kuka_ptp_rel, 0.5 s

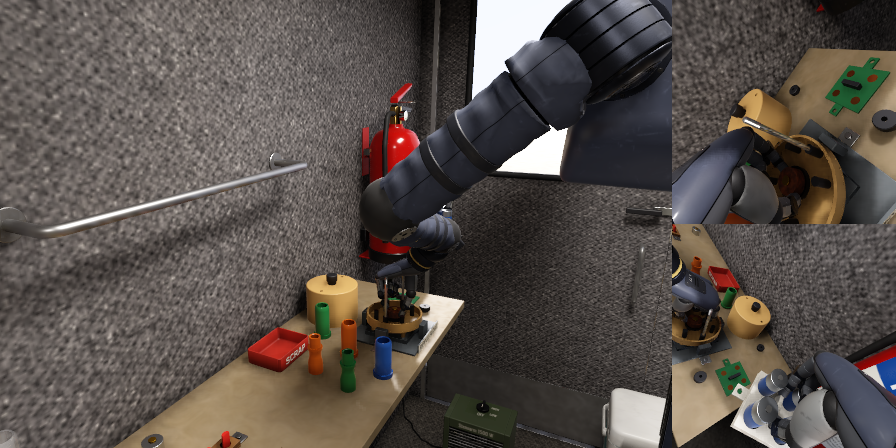R joints 90 70 -122 108 71 -22 11, 486 -294 978, 0 0 -100, 80 60 0, 13, tips 14 28 124, 15 65 125, 6 45 62, -10 43 56, -22 42 51. L joints 50 7 -103 81 11 -75 88, 464 -32 817, 3 17 -99, -99 13 -1, 15, tips 15 -25 124, 15 -67 125, 6 -44 63, -10 -42 56, -21 -41 51. Torso joints 847. Base. Camera -20 852 1305, 57 -78 -27, -81 -58 -2

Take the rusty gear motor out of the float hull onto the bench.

R: GRIP(0.0)
R: SET_thumb({thumb_x 1.7, thumb_y -0.8, thumb_z -0.1})
L: PTP_REL {A1 4.80, A2 2.50, A3 2.43, A4 10.35, A5 4.29, A6 -7.53, A7 -1.81}
L: GRIP(0.0)
L: SET_ring({ring_x 0.4, ring_y -1.7, ring_z -0.5})
L: SET_little({little_x -0.4, little_y -1.0, little_z -0.9})
